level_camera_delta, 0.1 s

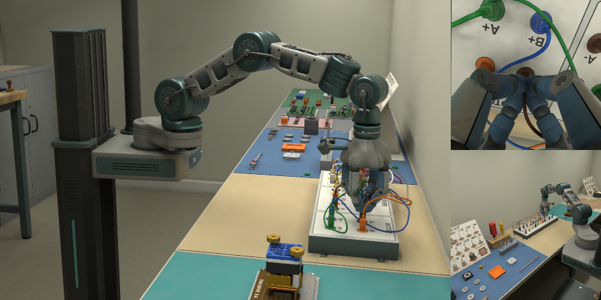R 318 440 1245, 1 100 0, 67 -1 74, 0, tips 0 -9 157, 8 0 157, 0 10 157, -11 0 157. Base. Camera 525, 0 24 97, 100 -1 0

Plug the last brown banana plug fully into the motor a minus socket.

R501515499500500501500t500518489i471500480m500472481r529500480
